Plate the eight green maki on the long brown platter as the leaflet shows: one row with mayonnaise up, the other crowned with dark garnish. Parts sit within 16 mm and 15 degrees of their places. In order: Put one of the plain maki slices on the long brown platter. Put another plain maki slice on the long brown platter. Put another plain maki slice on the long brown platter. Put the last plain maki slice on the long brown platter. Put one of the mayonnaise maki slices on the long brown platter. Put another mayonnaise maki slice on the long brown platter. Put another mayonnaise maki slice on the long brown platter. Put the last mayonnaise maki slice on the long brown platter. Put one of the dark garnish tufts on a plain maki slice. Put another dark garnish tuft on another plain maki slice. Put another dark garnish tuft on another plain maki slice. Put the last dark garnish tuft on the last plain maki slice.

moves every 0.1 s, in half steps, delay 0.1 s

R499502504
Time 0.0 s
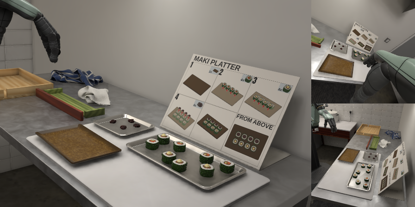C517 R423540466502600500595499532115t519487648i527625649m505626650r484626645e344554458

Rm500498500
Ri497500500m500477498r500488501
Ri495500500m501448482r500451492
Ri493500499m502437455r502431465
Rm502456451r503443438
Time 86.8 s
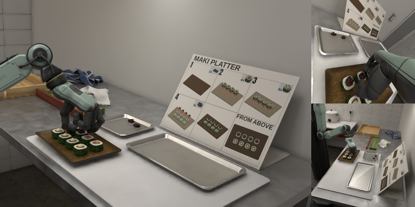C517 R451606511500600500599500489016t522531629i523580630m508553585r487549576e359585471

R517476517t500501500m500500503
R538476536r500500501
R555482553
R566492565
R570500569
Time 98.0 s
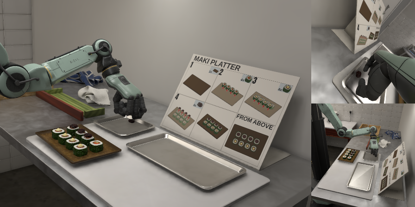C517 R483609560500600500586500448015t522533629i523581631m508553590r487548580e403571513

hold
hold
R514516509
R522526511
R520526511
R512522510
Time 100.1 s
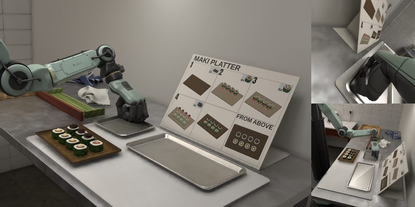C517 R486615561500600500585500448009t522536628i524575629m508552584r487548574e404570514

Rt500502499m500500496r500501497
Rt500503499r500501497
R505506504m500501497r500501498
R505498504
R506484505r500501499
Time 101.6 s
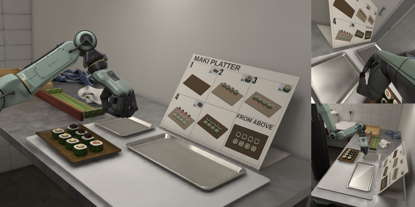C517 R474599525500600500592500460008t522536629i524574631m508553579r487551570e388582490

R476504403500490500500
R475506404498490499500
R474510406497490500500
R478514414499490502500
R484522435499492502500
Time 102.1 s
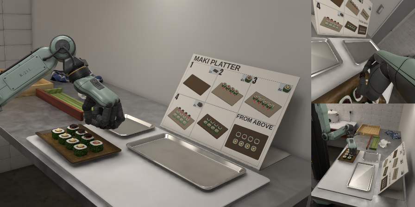C517 R466600499500600501595501470008t522536629i524574631m508553579r487551570e372585477

R490524458497496500500
R497516482
hold
hold
hold
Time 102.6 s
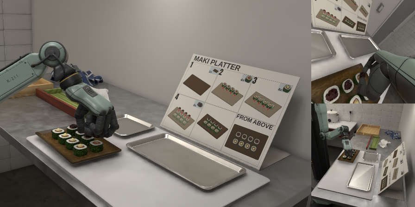C517 R464602493500600500596500472008t522536629i524574631m508553579r487551570e368585476

hold
hold
R503506500
R504508498
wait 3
R503518503t501502500i500498499
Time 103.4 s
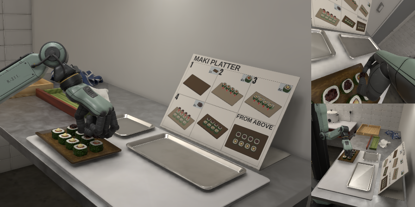C517 R465603493500600500596500472008t522536629i524574631m508553579r487551570e368585475

R503528503t500501500i500499500
R503526500t500499500i500501500
R503518500
Rt500498500i500502500
Rt500498500i500502500
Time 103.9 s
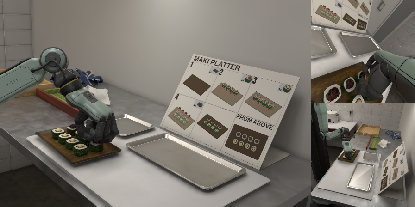C517 R464607493499600500596500472010t522535629i524575631m508553579r487551570e366585475

Rt500496500i500505500m500500501
Rt500493500i499508499m500499505r500499504
R503504500t500491500i498510499m500500507r500499506
R503498500t499490504i498511502m500500507r500499506
R503480503t497491507i498509506m500500505r500499505
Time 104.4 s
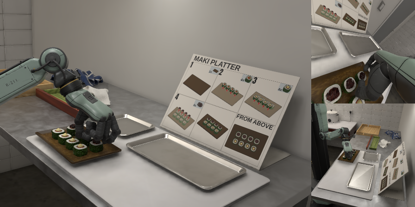C517 R464606493500600500596500472024t522526629i523586630m508553584r487550575e366585475

R503458503t497495504m500500504
R504434501t499498502r500499502
R504414498
R501410486
R499418470
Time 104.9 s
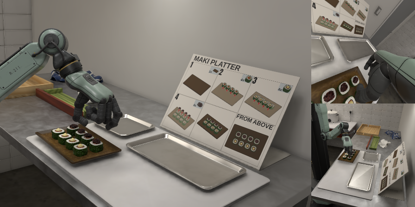C517 R464588493500600500596500472034t520519635i521593636m508553589r487548579e376585478

R497450451
R494484441
R495502459
R500504487500500500500
hold
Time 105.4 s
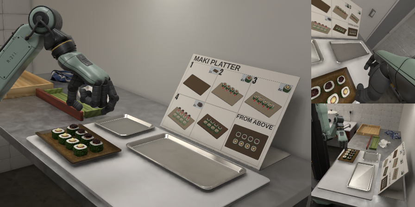C517 R462579481500600500596500472034t520519635i521593636m508553589r487548579e379584477

hold
hold
R504504498
hold
R504502498
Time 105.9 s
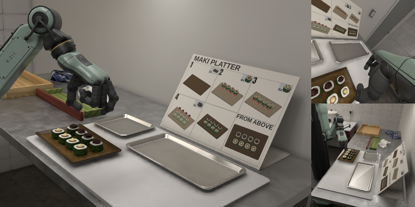C517 R462579481500600500596500472034t520519635i521593636m508553589r487548579e379584477

hold
R504504498
hold
hold
hold
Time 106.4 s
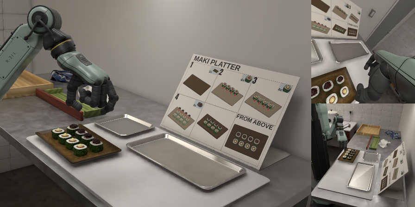C517 R462578481500600500596500472034t520519635i521593636m508553589r487548579e379584477

hold
hold
hold
hold
hold
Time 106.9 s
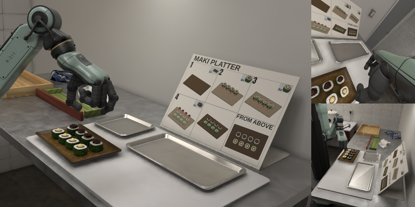C517 R462578481500600500596500472034t520519635i521593636m508553589r487548579e379584477

hold
hold
hold
hold
hold
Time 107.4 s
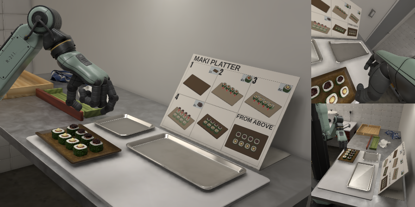C517 R462578481500600500596500472034t520519635i521593636m508553589r487548579e379584477

done
